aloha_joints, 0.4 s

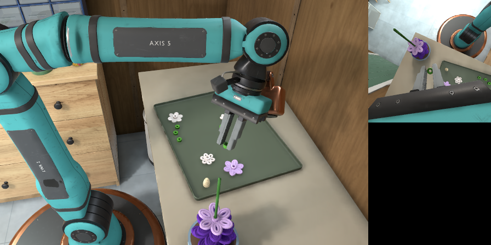R joints 23 -13 103 -20 105 -53, 404 -227 267, -37 -20 -91, -46 89 -1, 15. Camera 129 -660 785, 28 68 -67, 93 -38 -1
[0.407, -0.223, 1.801, -0.343, 1.826, -0.925, 0.14]

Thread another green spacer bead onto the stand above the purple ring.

[0.579, -0.228, 1.713, -0.397, 1.850, -1.126, 0.13]
